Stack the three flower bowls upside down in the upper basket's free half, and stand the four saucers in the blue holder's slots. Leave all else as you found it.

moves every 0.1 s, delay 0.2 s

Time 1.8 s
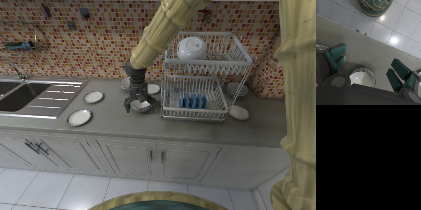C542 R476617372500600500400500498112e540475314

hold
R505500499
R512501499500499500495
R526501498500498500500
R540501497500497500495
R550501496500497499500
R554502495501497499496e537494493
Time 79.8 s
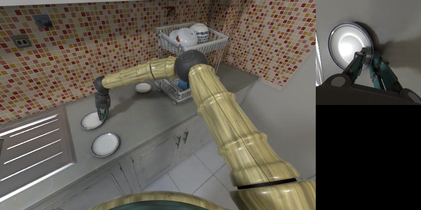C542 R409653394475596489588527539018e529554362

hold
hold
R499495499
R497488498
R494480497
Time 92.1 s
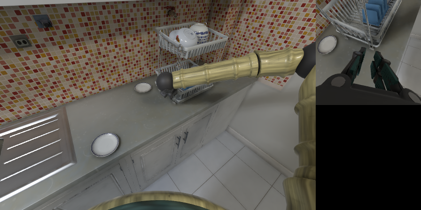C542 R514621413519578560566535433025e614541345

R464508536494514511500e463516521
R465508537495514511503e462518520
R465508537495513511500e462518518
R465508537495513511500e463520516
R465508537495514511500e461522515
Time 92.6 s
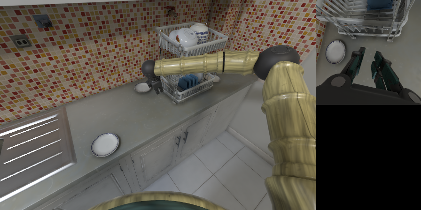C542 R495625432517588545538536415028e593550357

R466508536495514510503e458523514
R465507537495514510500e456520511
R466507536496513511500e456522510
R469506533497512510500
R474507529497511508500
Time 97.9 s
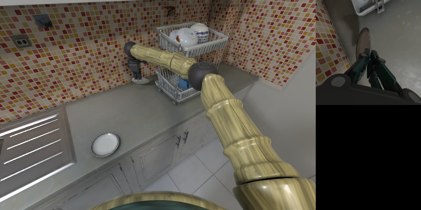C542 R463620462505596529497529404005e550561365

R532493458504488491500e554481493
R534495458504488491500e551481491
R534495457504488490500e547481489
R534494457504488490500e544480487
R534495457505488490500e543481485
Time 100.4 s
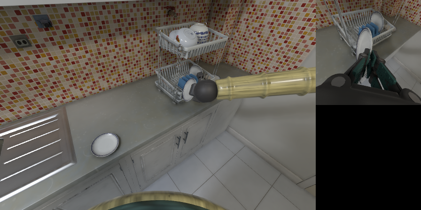C542 R553605398510557582597513479005e656539306

R540494535506488491500e521514472
R539493535506488490500e518513475
R539492535506488490500e515511478
R539493534505488491500e512509481
R535494531505489492500e509508486
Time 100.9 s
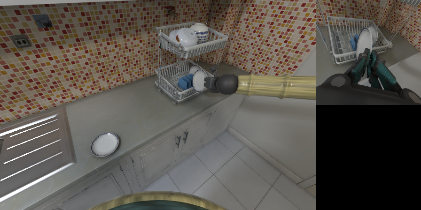C542 R577601419499547588600494505005e666545292

R530494526505491493500
R522495520504494495500
R515496514502496497500
R508497508501497498500
R503498504
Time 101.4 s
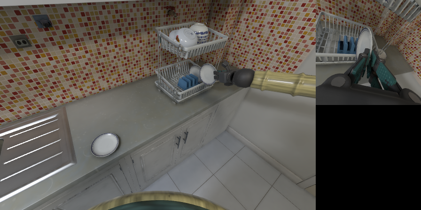C542 R591599431490542590597483518005e669547287

hold
R499499500501500500500
hold
hold
hold
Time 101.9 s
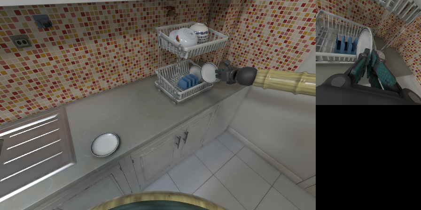C542 R593599433489542590596482520005e669547287

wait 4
R495500505
R491501511500499501500
R486505519500499502500
R483508525500499502500
R481509528500499502500
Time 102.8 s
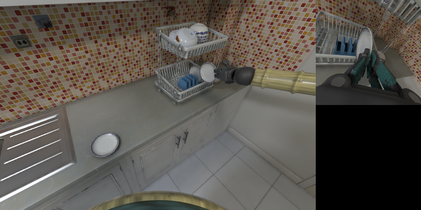C542 R590599437488542590596483521005e666545292

R481509528e482501531
R482511526e483504529
R484512523e484507527
R486514520e486508523
R487514517e488509520
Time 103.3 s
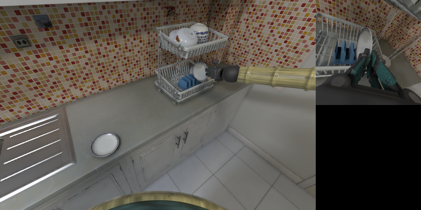C542 R580606452486542590596485522005e657545308

R489514514e490509517
R491514511e492510514
R492512509e493510512
R494511508e494508510
R496510507e495507508
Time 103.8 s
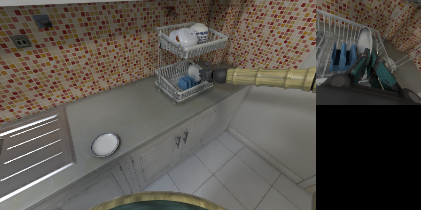C542 R574614460486542590596485522005e651550317

R496508505500500500511e497505505
Re499503502
hold
hold
R499500500
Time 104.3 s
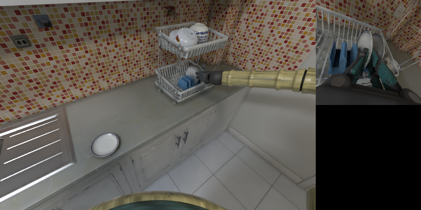C542 R573617462486542590596485522017e649551320

hold
hold
hold
hold
hold
R501496493
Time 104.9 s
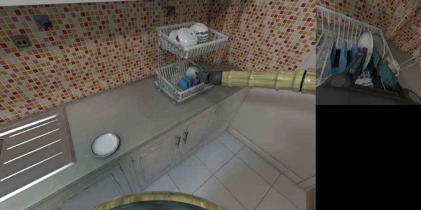C542 R573617463486542590596485522017e649552320

R502492486
R503487476
R502485470500500500505
R501483464499500500500e518493474
R496484462497499500500e516493475
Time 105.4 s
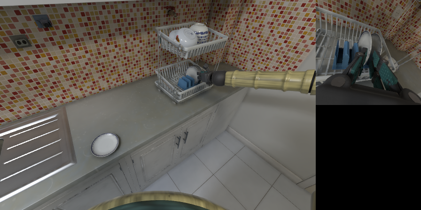C542 R575612452486542590596485522022e654549313

R488488460495500501500e510488480
R479494461493500501500
R469501462491500501500
R463506464489501502500
R460509464488501502500e487483510
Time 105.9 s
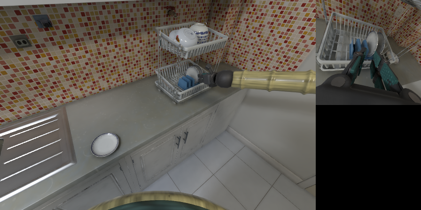C542 R567608433485550585597489523022e659543304

R459509464488501501500e485484513
R458509465488500501500
R458509466488500502500
R457510466488501502500e478483518
R457509466488501502500e476484519
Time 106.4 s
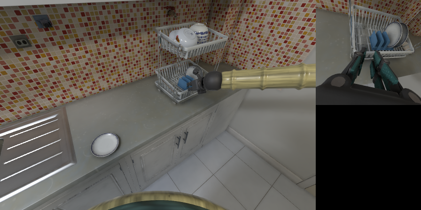C542 R544614412484567572597498523022e651534311

R456508467488500502500e473484521
R457508468488500502500e474485520
R457509469488500501500e471487522
R457509469488500502503e469489522
R456508469488501502500e468490522
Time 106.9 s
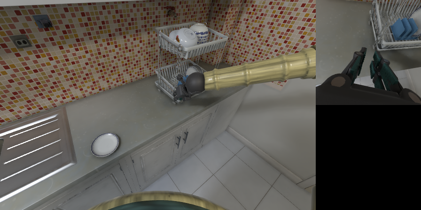C542 R521618395483581556597505522022e636526322

R456508470488501502504e467492522
R456509470488500502500e466494522
R455508471489500502500e465495522
R455508472489500502500e464498522
R455508472488500502500e464501522
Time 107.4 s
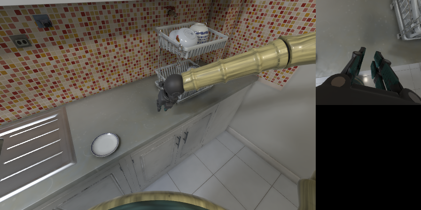C542 R497623378481590539597513518026e618521334

R455508472488501502500e463503522
R454509472489501502503e462506522
R454509472489500503500
R454508472488500503500
R455508472488500502500e463512519
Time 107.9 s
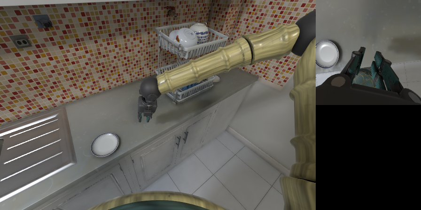C542 R473628363478596519597520514029e598523345

R456507473489501502500e464515518
R460507476490501502500e468515515
R466506480491500502500e473514512
R474505484494500502503e480512509
R483503489496500502503
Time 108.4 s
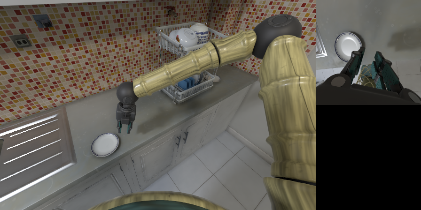C542 R453631351476597502597524509029e579529354

R490502493497500501500
R495500497
R497500499
R499500500
hold
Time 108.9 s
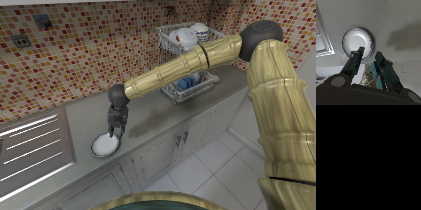C542 R447632347475597498596525508032e574532356

hold
hold
hold
R501500500
hold
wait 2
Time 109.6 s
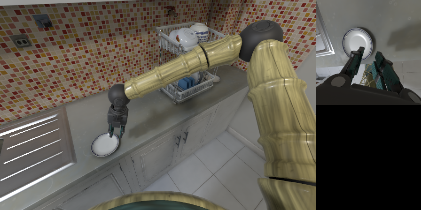C542 R448632348474597498596526508032e574532356

R499506499
R497514499
R494525498e489513507
R493532497e487519509
R493534496e486518508
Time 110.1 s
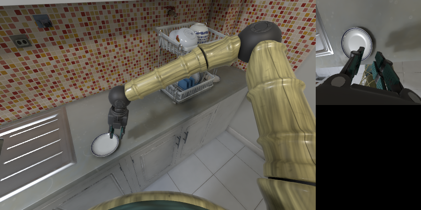C542 R447636347474597498596526508032e571534357

R494530497
R496524498
R496517499
R494510500
R492504499
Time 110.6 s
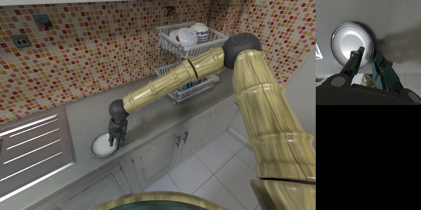C542 R444653346475597498596525508032e565542360

R493501499
hold
hold
R499501500500500501467
hold
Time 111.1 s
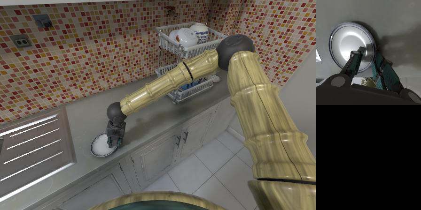C542 R441653346475597498596525508032e562542361

R500501500
hold
hold
hold
R499495500e497498500
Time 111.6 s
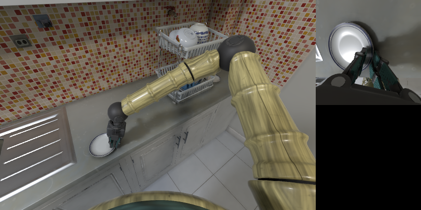C542 R441653346472596498596528507018e563543361

R497487499e497495499
R494479499
R491474499
R489469499e493483495
R489467499e494484495
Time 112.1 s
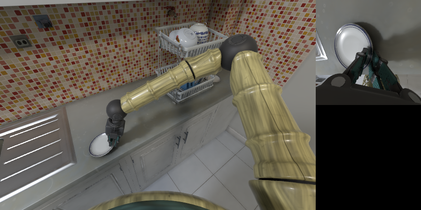C542 R439645346473596498596528508011e563539359

R492462500e498480493
R497458501e503479492
R509460503502500498500e513478490
R520465507504500498500e523477488
R534473512507500499500e533478486
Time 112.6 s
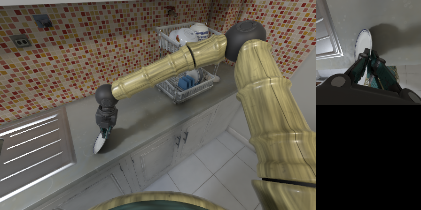C542 R436627346474596498596526508005e566529356

R543481515509499498500e539479484
R549488517510499498500e542482482
R550492518510499498500e543485481
R551492519510500498500e544487480
R551492519511500497500e543489479
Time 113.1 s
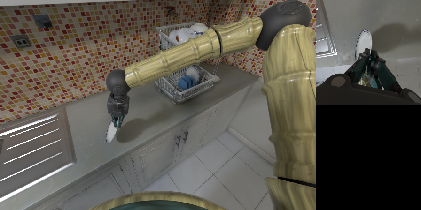C542 R460615354477596514597521513005e587518347

R551492519511499497500e544491477
R551493519511499497500e544494476
R551492519511500498500e545497474
R552492519511500498500e545498472
R552492519511500497500e545502472
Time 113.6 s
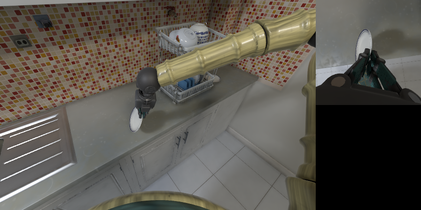C542 R487611365480592533597514517005e611515334

R551492520511499497500e544506472
R549492521511499497500e544508471
R549492522511500498500e541511471
R548493524511500498500e540514471
R547493525512499498500e538516470
